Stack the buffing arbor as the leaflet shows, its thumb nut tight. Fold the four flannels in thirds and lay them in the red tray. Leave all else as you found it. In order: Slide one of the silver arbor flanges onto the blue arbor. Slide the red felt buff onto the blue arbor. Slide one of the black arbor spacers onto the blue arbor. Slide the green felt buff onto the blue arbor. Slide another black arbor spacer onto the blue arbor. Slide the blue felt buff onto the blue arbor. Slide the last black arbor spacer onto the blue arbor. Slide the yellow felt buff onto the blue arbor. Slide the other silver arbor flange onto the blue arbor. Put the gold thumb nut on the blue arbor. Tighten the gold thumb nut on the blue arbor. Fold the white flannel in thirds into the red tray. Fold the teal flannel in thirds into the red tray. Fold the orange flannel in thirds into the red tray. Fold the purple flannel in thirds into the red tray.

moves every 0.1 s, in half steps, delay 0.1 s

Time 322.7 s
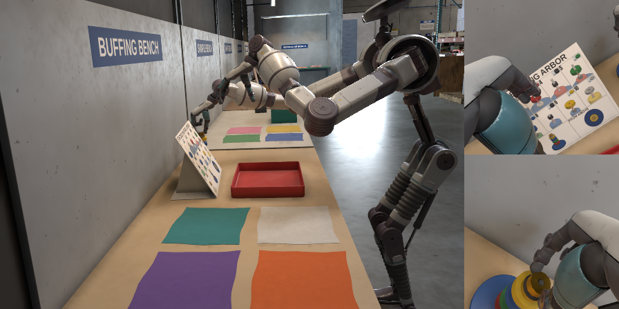C514 R454604795499600500400499509009t509538653i534580655m509556586e589575821 L504556713500600500599500490119t522514652i530370654m506370654e580567631

Rt509505499
Ri496495499
Rt501497500i500503500
Rt498495500i501506500
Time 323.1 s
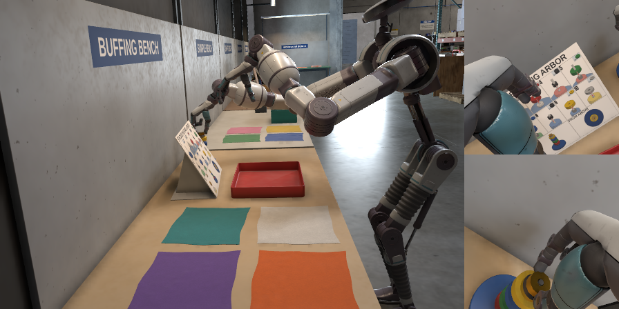C514 R454604795499600500400499509013t514536654i530582655m509556586e589575821 L504556713500600500599500490119t522514652i530370654m506370654e580567631

Rt497496500i503504500
Rt493500500i506501500
Rt490505500i510495500
Rt489508499i511492500
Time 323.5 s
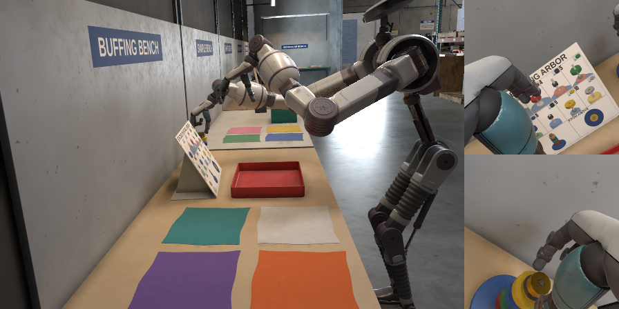C514 R454603795499600500400499509016t506534654i537585655m509556586e589575821 L504556713500600500599500490119t522514652i530370654m506370654e580567631

Rt493508499i507492500
Rt499508500i501493500
Rt505509500i496492499
Rt508509500i494491498
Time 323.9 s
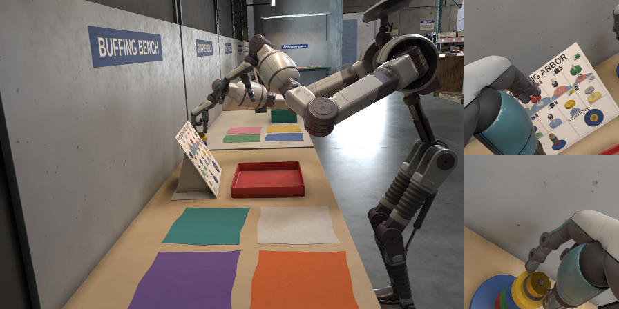C514 R454603795499600500400499509002t501543653i542575655m509556586e589575821 L504556713500600500599500490119t522514652i530370654m506370654e580567631

Rt508505500i496495498
Ri497496499
Rt506504500i497496499
R500500500t506504500
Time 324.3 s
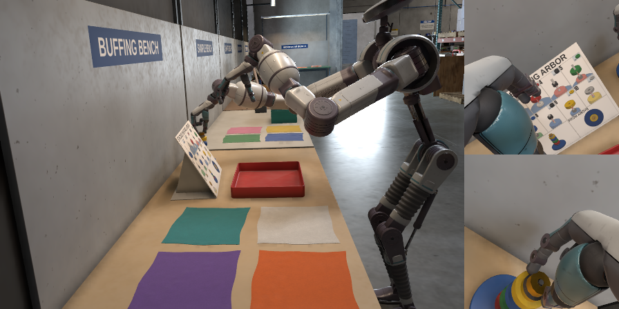C514 R454603795499600500400499509002t504543653i540575655m509556586e589575821 L504556713500600500599500490119t522514652i530370654m506370654e580567631

Ri497496498
Rt506504500i497496498
hold
Ri497496499
